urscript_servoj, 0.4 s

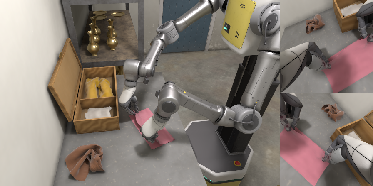R joints 67 -1 -68 53 61 -65 37, 645 185 45, -39 -5 -92, 78 51 -36, 0, tips 18 45 135, 17 60 136, 7 48 68, -11 47 60. L joints 17 26 -6 103 26 -98 37, 580 353 46, -30 -23 -93, -89 -28 36, 0, tips 17 -44 136, 17 -59 136, 7 -49 67, -11 -47 60. Torso joints 788. Base. Camera 710 924 742, -9 -78 -61, -99 12 0
servoj([1.1758, -0.0204, -1.1903, 0.9291, 1.0585, -1.1311, 0.6427]) # right
rq_move(255) # right
set_thumb([0.018, 0.045, 0.135]) # right
set_index([0.017, 0.060, 0.136]) # right
set_middle([0.007, 0.048, 0.068]) # right
set_ring([-0.011, 0.047, 0.060]) # right
servoj([0.2914, 0.4567, -0.1003, 1.8024, 0.4566, -1.7051, 0.6509]) # left
rq_move(255) # left
set_thumb([0.017, -0.044, 0.136]) # left
set_index([0.017, -0.059, 0.136]) # left
set_middle([0.007, -0.049, 0.067]) # left
set_ring([-0.011, -0.047, 0.060]) # left
set_torso([0.788])
set_base([0.000, 0.000, 0.0000])

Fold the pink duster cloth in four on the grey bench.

servoj([1.2397, -0.0963, -1.3120, 0.7099, 1.2379, -1.0193, 0.5476]) # right
set_thumb([0.021, 0.069, 0.125]) # right
set_index([0.022, 0.036, 0.125]) # right
set_ring([-0.011, 0.046, 0.060]) # right
servoj([0.3009, 0.4507, -0.1155, 1.7119, 0.4564, -1.6446, 0.6289]) # left
set_thumb([0.020, -0.070, 0.125]) # left
set_index([0.022, -0.035, 0.126]) # left
set_middle([0.007, -0.049, 0.068]) # left
set_ring([-0.011, -0.046, 0.060]) # left
set_base([0.000, 0.000, -0.0003])
